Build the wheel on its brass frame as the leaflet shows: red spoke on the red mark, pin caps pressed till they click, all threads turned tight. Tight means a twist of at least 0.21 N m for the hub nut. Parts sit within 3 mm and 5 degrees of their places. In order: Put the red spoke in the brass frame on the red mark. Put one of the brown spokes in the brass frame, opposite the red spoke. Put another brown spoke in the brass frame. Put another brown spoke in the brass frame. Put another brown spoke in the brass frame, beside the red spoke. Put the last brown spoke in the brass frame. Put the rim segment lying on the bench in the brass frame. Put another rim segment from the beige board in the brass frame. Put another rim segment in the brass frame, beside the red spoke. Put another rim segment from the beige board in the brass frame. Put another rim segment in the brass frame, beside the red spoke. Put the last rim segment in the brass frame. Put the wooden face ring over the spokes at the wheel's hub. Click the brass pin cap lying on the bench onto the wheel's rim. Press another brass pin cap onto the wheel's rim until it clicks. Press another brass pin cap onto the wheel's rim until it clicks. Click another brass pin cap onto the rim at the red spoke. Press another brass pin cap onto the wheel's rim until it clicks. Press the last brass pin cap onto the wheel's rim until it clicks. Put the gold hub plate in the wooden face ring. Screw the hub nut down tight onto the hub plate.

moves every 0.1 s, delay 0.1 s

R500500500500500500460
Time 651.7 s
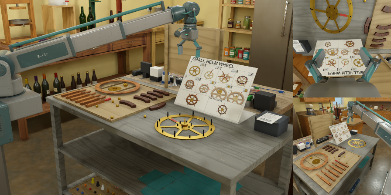C520 R553597666500600500428500570096e529547661

R495503502500500500460
R487507505500500500460
R473514510
R460520514500500500460
R447526519500500500460
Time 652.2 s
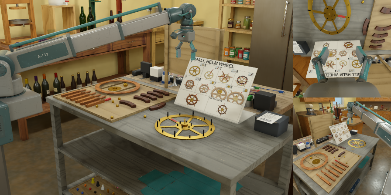C520 R545602669500600500428500570064e522551663

R438531522500500500467
R432534524
R430535525
R429536525
R429536525
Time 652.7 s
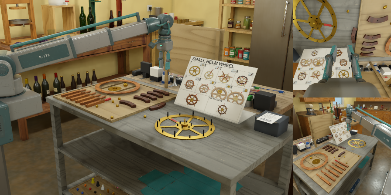C520 R520614678500600500428500570031e499561669

R428536525
R428536525
R429535525
R429535525
R429536525
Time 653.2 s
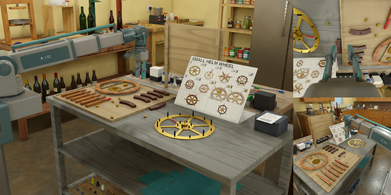C520 R486631689500600500428501570031e463578678

R429536526
R429536526
R429535525
R429535524
R431534524
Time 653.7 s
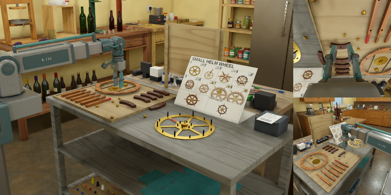C520 R458646699500600500428501570031e440589684

R438532522
R448528518
R458524515
R466522512
R473523510
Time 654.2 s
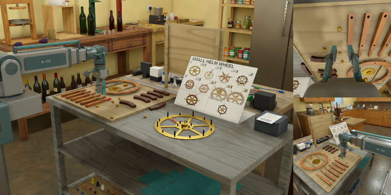C520 R434658707501600500428501570031e417600690

R480524507
R487521505
R493515502
R498509501
hold
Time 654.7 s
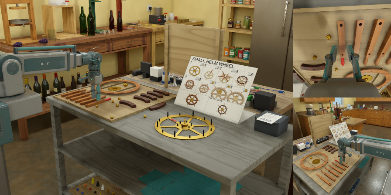C520 R427667709500600500428500570031e410607691

R500502500
hold
hold
hold
R500505500
R500510499
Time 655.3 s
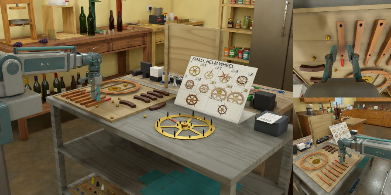C520 R427668709500600500428500570031e410608691

R500514499
R500514499
R500510499
R500506500
hold
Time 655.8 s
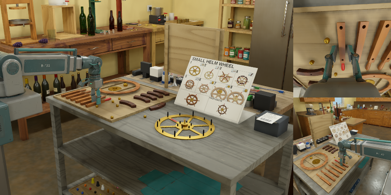C520 R427673709500600500428500570031e410612691

hold
hold
R500500500500501500477
hold
hold
hold
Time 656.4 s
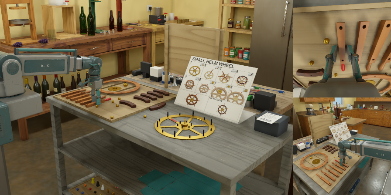C520 R427673709500600500429500570025e410613691

hold
hold
hold
hold
R500491500
R501481499500499500500
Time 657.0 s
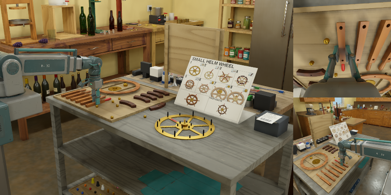C520 R427673709500600500429500570017e410613691

R507472496500497500500
R516468491500494500500
R533472483500488500500
R549479475500482500500
R562488468500477500500
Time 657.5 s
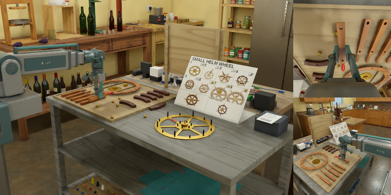C520 R434662706500600500423500563017e414604689

R568494465500475500500
R571498463499473499500
R572499462499473499500
R573500462499473499500
R573500462500473499500
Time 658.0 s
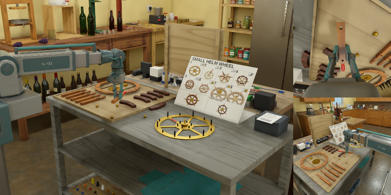C520 R467660689499600500403499526017e445602677

R573500462500473499500
R572500462500473499500
R572500462499473499500
R572500462499473500500
R572500463499473500500
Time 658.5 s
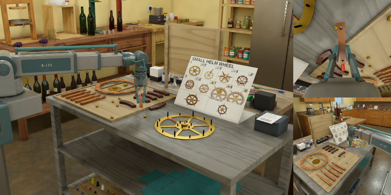C520 R498659673500600500401500486017e475602665

R570500464500473500500
R563500468500476499500
R554501472500479499500
R544503477500483499500
R536505480500486499500
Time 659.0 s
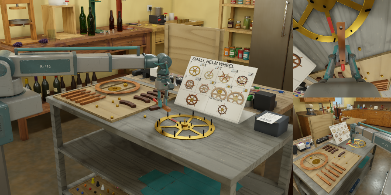C520 R523660661500600500410500455017e497602656

R528510485500489500500
R522513488500492500500
R514513493
R507509497
R501505500
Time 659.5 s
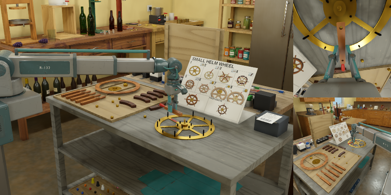C520 R533664655499600500417500444017e509606650

R500503500
hold
R500501500
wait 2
R500501500
R501503499
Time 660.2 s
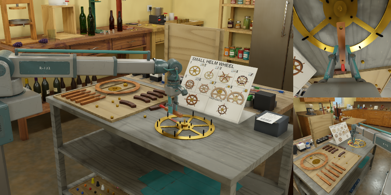C520 R533665655500600500417500444017e509607650

R501506499
R500509500
R500511500
R500511500
R500511500
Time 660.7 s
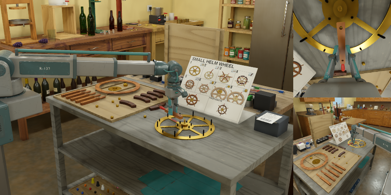C520 R534669655500600500417500444017e509610650

R500511500
R500511500
R500511500
R500509500
R500507500
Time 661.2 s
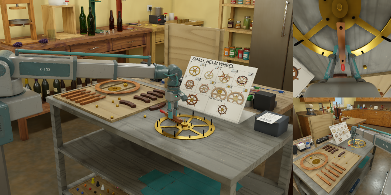C520 R534673655500600500417500444017e509614650

R500504500
hold
hold
R500502500500500500513
hold
hold
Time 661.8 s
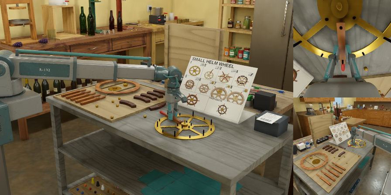C520 R534674655500600500417500444017e509615650

hold
hold
hold
R500494500
R500486500
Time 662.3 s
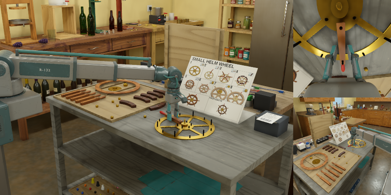C520 R534675655500600500417500444030e509615650

R497476502
R491469505500502500500
R479469512500507500500
R463475521500513500500
R447485529500518500500
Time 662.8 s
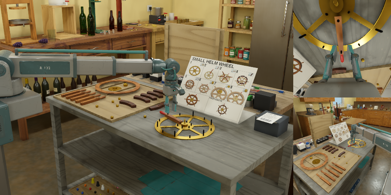C520 R529664657500600500415500448030e506607651

R437493535500522500500
R431497539500524500500
R429499540500525500500
R428500540500525501500
R429500540500524501500
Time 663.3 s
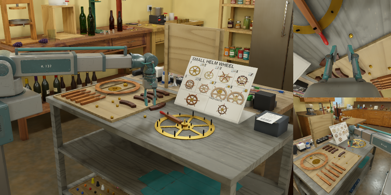C520 R501661673501600500402501479030e481603663

R429500540500524501500
R429500540500525500500
R428500539501525500500
R428500539501525500500
R429500540501525501500
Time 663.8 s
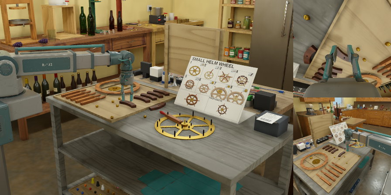C520 R467661691501600500402501519030e445603679

R429500540500525501500
R429500540500524501500
R430500539500524501500
R435501536501522500500
R444502532501520500500
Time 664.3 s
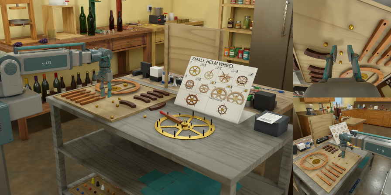C520 R437661708501600499415501552030e418603691

R453503526501516501500
R462505522501514501500
R469509518500511501500
R476514514500508501500
R484515509500505501500
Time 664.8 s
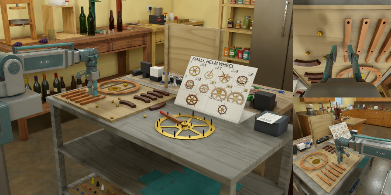C520 R420664717500600499427501568030e405605698

R492513505
R497509502
hold
R500502500
hold
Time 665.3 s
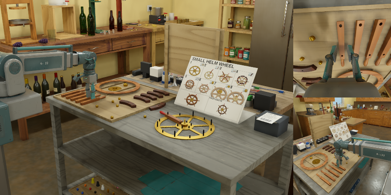C520 R418668718500600500429500570030e403608699

hold
R500506500
R500511499
R501514499
R501514499
R500510500
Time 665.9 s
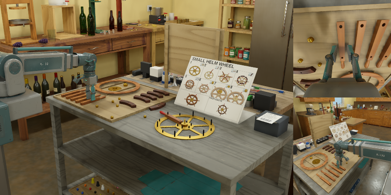C520 R418671718500600500428500570030e403611699

R500506500
hold
hold
R500501500500500499479
hold
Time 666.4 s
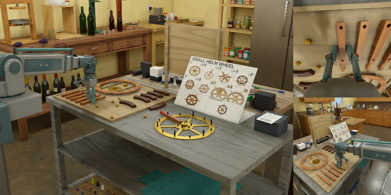C520 R418674718500600500428500570030e403613699

hold
hold
hold
hold
hold
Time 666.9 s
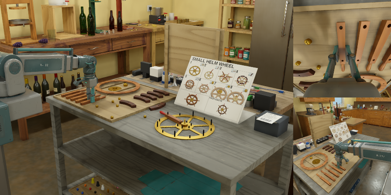C520 R418674718500600500429501570017e403613699

hold
R500490500
R501481499500501500500
R506471495500503500500
R515468489500505500500
R530472478500510500500
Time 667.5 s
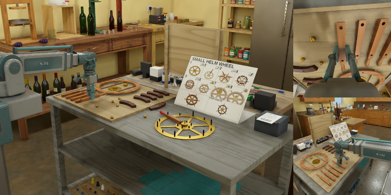C520 R420666717500600500430500572017e404606697

R544479468500515500500
R555488460500520500500
R561494455500523500500
R564498453500524500500
R566499452500524500500
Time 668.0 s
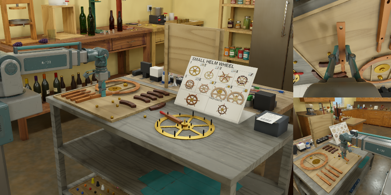C520 R443660700499600501453499588017e424602684

R566500451499523499500
R566500451499523499500
R566500451499523499500
R566500452499524499500
R566500452499524500500
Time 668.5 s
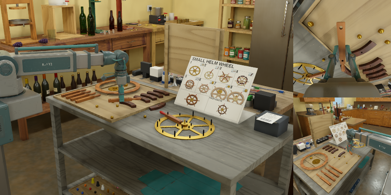C520 R471660680500600500486499599017e449602669

R566500452499524500500
R566499452500524500500
R566499451500524499500
R566500451499523499500
R566500452499523499500
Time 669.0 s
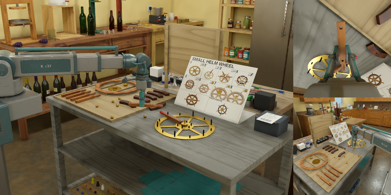C520 R500660659500600501522500598017e476602653

R565500452499523500500
R565500452500524500500
R565500452500524499500
R566500452500524499500
R565500452499523499500
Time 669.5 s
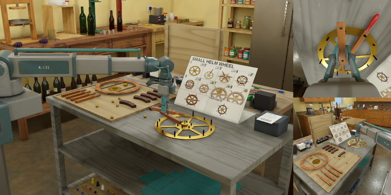C520 R528660639500600501555500584017e504602636

R563500453499522500500
R556500458500520500500
R549501464500518500500
R540503470500515499500
R533505476499512499500
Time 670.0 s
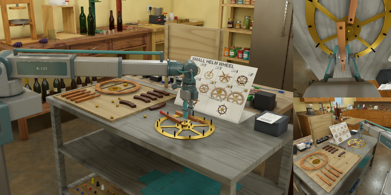C520 R551660623499600500575500566017e524602623

R526510481499509500500
R520513486500507500500
R512513491
R506510496
hold
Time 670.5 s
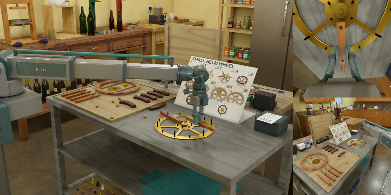C520 R560664616500600500582500557017e535606616

R500503500
hold
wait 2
R500501500
R500503500
R501506500
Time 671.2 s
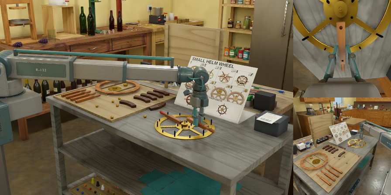C520 R560665616500600500582500557017e535607616

R501509500
R500511500
R500511500
R500511500
R500511500
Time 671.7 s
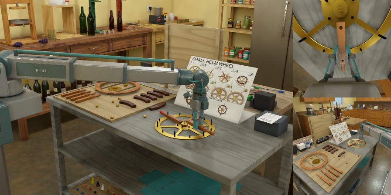C520 R560669616500600500582500557017e535611616

R500511500
R500511500
R500509500
R500507500
hold
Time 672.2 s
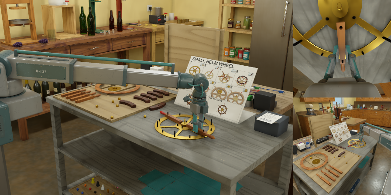C520 R560674616500600500582500557017e536615616

hold
hold
hold
R500500500500500500513
hold
hold
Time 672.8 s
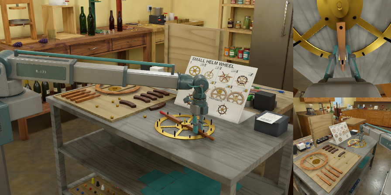C520 R560675616500600500582500557017e536615616

hold
hold
hold
R500496500
R500487500
R497476502500499500500
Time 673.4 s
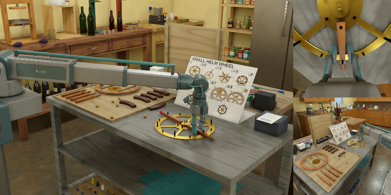C520 R560675616500600500582500557030e536615616

R492468505500498500500
R481468514500494500500
R467475525500489500500
R453484536500484500500
R443492543500481500500
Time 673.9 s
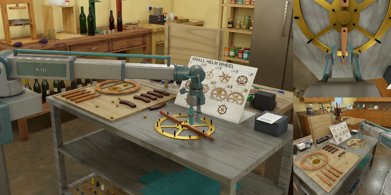C520 R553663622500600500577500564030e526604623

R437497546500479500500
R435499548500478500500
R434500549500478500500
R434500549500478500500
R434500549500478501500
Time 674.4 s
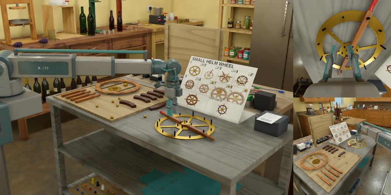C520 R529661639501600500556500583030e503603637

R435500549500478501500
R435500549500478501500
R435500549500477500500
R434500549501477500500
R435500549501478500500
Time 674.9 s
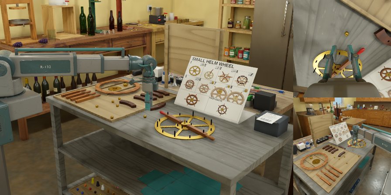C520 R500661660500600499526501596030e476603654

R435500549501478501500
R435500549500478501500
R434500549500478501500
R434500549500478500500
R435500549501478500500
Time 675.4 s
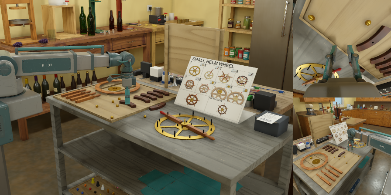C520 R469661683500600499490501599030e443603674

R435500549501478501500
R435500549501478501500
R434500549500478501500
R435500548500478501500
R436500548500478501500
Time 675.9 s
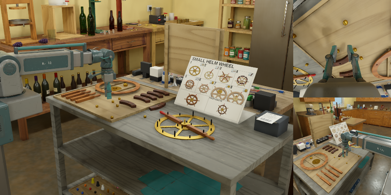C520 R443661702501600500461501592030e423603686

R441501544501480501500
R448502539501483500500
R457503532501486500500
R465505527500488501500
R472509522500490501500
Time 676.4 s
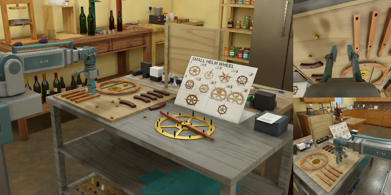C520 R417662721501600500435501576030e400603702

R479514517500493501500
R486515511501495501500
R493513506
R497509502
R499505501500500500500
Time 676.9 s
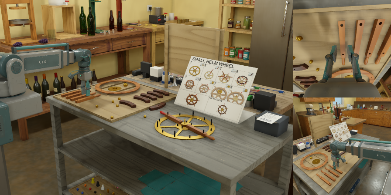C520 R409667727500600500429500570030e396607706

hold
hold
hold
R500505500
R500511499
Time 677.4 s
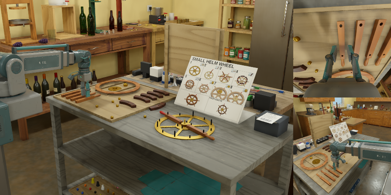C520 R409668727500600500429500570030e396608706

R500514499
R500514499
R500510500
R500506500
hold
